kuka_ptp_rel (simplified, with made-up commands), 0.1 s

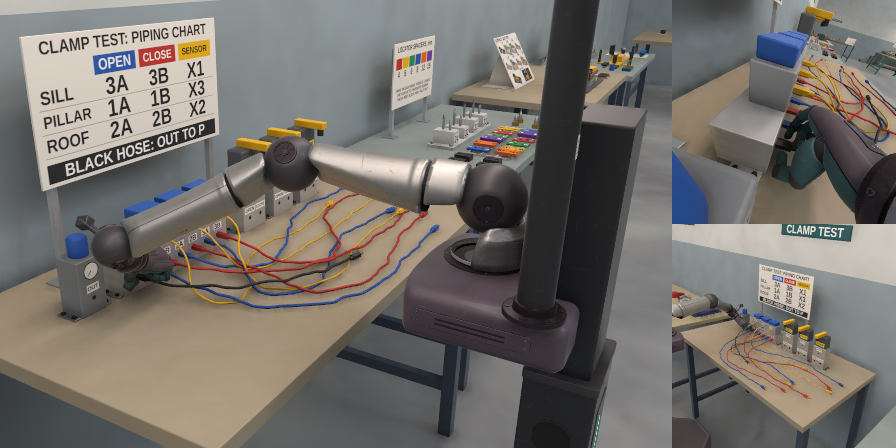R joints -11 86 41 38 83 -86 -30, 754 112 26, 42 -19 -89, -4 -98 19, 11, tips 17 29 106, 17 66 108, 6 43 73, -10 42 65, -21 39 59. Torso joints 742. Base. Camera -227 1044 671, 45 -81 -37, -87 -49 2

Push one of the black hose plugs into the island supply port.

PTP_REL {A1 0.67, A2 -1.58, A3 0.20, A4 3.00, A5 0.17, A6 -0.64, A7 1.31}
GRIP(12.5)
